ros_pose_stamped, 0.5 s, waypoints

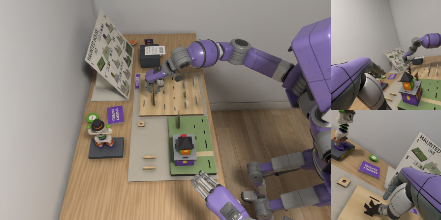R 712 -244 108, 6 -1 -100, 100 -5 6, 5, tips 15 33 124, 16 61 125, 6 43 74, -10 40 66. L 498 248 230, 12 -57 -82, -70 53 -47, 96, tips 15 12 123, 21 -106 124, 4 -106 125, -13 -107 122. Base. Camera 629 485 887, 2 -62 -78, -100 -4 0
right_pose: {position: {x: 0.7124, y: -0.2443, z: 0.1076}, orientation: {x: 0.725, y: 0.689, z: 0.020, w: 0.024}}
right_gripper: {position: 0.0046}
right_thumb: {thumb_x: 0.0151, thumb_y: 0.0325, thumb_z: 0.1240}
right_index: {index_x: 0.0156, index_y: 0.0608, index_z: 0.1253}
right_middle: {middle_x: 0.0065, middle_y: 0.0433, middle_z: 0.0742}
right_ring: {ring_x: -0.0099, ring_y: 0.0400, ring_z: 0.0656}
left_pose: {position: {x: 0.4977, y: 0.2483, z: 0.2304}, orientation: {x: 0.382, y: -0.873, z: 0.297, w: 0.061}}
left_gripper: {position: 0.0960}
left_thumb: {thumb_x: 0.0151, thumb_y: 0.0120, thumb_z: 0.1231}
left_index: {index_x: 0.0211, index_y: -0.1057, index_z: 0.1242}
left_middle: {middle_x: 0.0040, middle_y: -0.1062, middle_z: 0.1253}
left_ring: {ring_x: -0.0125, ring_y: -0.1069, ring_z: 0.1216}
base: {forward: 0.0000, left: 0.0000, turn_left: 0.000}

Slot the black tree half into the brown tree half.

right_pose: {position: {x: 0.7128, y: -0.2439, z: 0.0893}, orientation: {x: 0.722, y: 0.692, z: 0.020, w: 0.023}}
right_gripper: {position: 0.0000}
right_thumb: {thumb_x: 0.0152, thumb_y: 0.0377, thumb_z: 0.1240}
right_index: {index_x: 0.0168, index_y: 0.0541, index_z: 0.1254}
right_middle: {middle_x: 0.0065, middle_y: 0.0434, middle_z: 0.0743}
right_ring: {ring_x: -0.0099, ring_y: 0.0400, ring_z: 0.0657}
left_pose: {position: {x: 0.4979, y: 0.2481, z: 0.2303}, orientation: {x: 0.382, y: -0.873, z: 0.297, w: 0.061}}
base: {forward: -0.0001, left: 0.0000, turn_left: 0.000}
